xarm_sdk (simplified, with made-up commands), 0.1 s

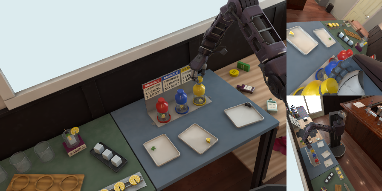R 204 -551 155, 0 0 -100, 93 36 0, 25, tips 12 19 104, 20 57 105, 5 57 105, -8 35 47, -18 35 43. Base. Camera 628 408 966, -11 -76 -64, -95 27 -14
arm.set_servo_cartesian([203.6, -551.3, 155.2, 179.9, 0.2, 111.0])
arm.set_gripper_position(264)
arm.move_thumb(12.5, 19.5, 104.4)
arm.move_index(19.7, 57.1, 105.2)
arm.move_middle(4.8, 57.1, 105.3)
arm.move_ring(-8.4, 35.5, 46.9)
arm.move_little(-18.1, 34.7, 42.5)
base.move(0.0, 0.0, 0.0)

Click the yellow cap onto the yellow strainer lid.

arm.set_servo_cartesian([203.7, -551.4, 153.7, 180.0, 0.3, 111.0])
arm.set_gripper_position(110)
arm.move_thumb(12.5, 33.5, 101.4)
arm.move_index(18.7, 50.3, 103.4)
arm.move_middle(4.8, 49.8, 102.8)
arm.move_ring(-8.4, 36.5, 46.9)
arm.move_little(-17.7, 34.3, 42.8)
